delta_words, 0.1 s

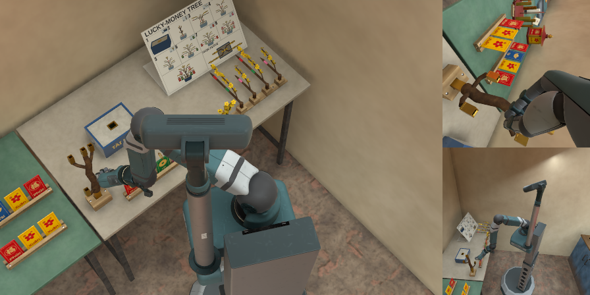R -398 1927 961, -23 68 69, -93 5 -36, 0, tips 15 42 124, 21 51 126, 5 51 125. Base. Camera 2172, 0 88 48, 100 1 0

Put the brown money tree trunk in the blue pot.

R left 4 down 2 tipaway 0t501507497i500495498m500501500 B500500500
